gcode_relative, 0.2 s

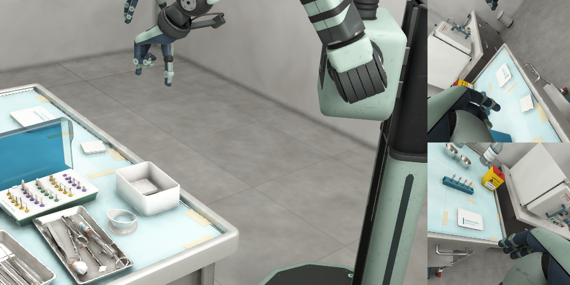R 559 59 1120, 0 0 -100, 100 0 0, 81, tips 13 -10 103, 18 89 104, 3 90 105, -11 90 102. L 494 316 1078, 6 6 -100, -86 51 -2, 47, tips 12 2 105, 13 -79 106, 5 -37 63, -9 -34 55. Camera 267 1405 1474, 8 -89 -44, -99 -11 5

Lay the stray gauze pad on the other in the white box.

T1 G91 G1 X0.0 Y0.1 Z0.0
T2 G91 G1 X35.7 Y-17.3 Z-22.2 A1.3 B-0.8 C-6.2 S46.4
